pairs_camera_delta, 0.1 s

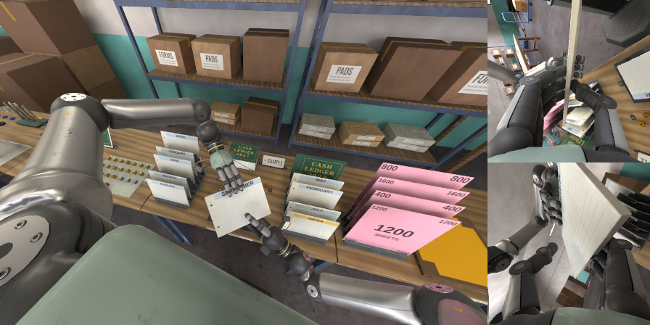R 16 190 576, -76 -65 5, -10 20 97, 35, tips 0 -27 145, 23 26 147, 0 26 147, -23 26 147. L -34 96 579, 41 91 -2, -24 13 96, 0, tips 0 9 144, 23 -8 146, 0 -9 146, -23 -9 146. Base. Camera 820, 0 -66 -75

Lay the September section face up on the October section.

R: position x=+1 y=-2 z=-1 rotation rx=+0.1 ry=+0.0 rz=+0.0 grip=+1 thumb thumb_x=+0 thumb_y=+1 thumb_z=+0 index index_x=+0 index_y=+0 index_z=+0 middle middle_x=+0 middle_y=+0 middle_z=+0 ring ring_x=+0 ring_y=+0 ring_z=+0 | L: position x=+0 y=+0 z=+0 rotation rx=-0.1 ry=+0.0 rz=+0.0 thumb thumb_x=+0 thumb_y=-17 thumb_z=-8 index index_x=+0 index_y=+16 index_z=-9 middle middle_x=+0 middle_y=+15 middle_z=-8 ring ring_x=+0 ring_y=+15 ring_z=-8 | base forward=+0 left=+0 turn_left=+0.0
